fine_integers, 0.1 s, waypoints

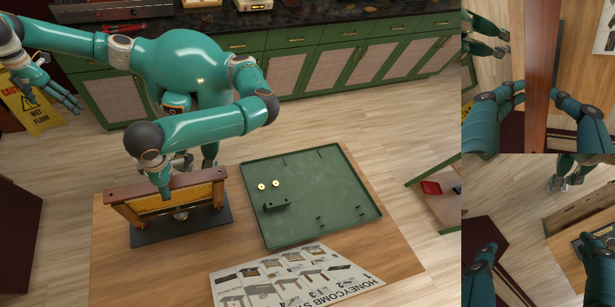R 344 -306 1207, 0 0 -100, 0 100 0, 126, tips 0 -75 146, 12 74 147, -12 74 147. L 508 99 1163, -7 -4 -100, 90 43 -8, 33, tips 0 25 145, 12 -26 147, -12 -26 146. Base. Camera 732 289 1742, -53 -5 -85, -18 98 6
34362,-30563,120709,6,-31389,-16,12610,0,-7491,14558,1151,7366,14673,-1152,7366,14673,50804,9924,116283,-16466,-26278,1130,3336,0,2466,14499,1151,-2571,14655,-1152,-2587,14647,0,0,0

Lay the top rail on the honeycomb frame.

34356,-30563,120707,2,-31419,-7,12610,0,-7487,14559,1152,7360,14675,-1152,7360,14675,50805,9909,115442,-16444,-26334,1067,1839,0,-724,12923,1151,73,13646,-1152,-49,13681,-72,-10,1
